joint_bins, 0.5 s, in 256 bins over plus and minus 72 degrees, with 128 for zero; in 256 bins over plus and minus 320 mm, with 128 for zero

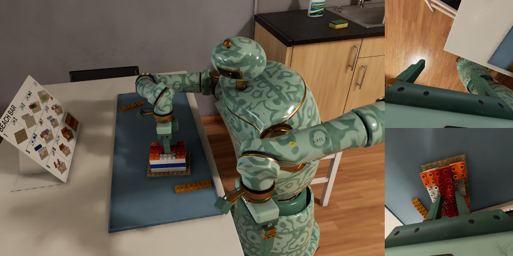R joints 111 25 -72 122 -131 134 65, 441 -69 94, -1 0 -100, -27 -96 0, 31. L joints 52 141 -23 126 163 -94 35, 352 433 194, 0 0 -100, 0 -100 0, 110. Torso joints 99. Base. Camera 590 838 792, -22 -80 -56, -95 29 -5

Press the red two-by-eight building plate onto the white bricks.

126 128 127 128 127 127 129 48 128 128 128 128 128 128 128 255 128 128 128 128
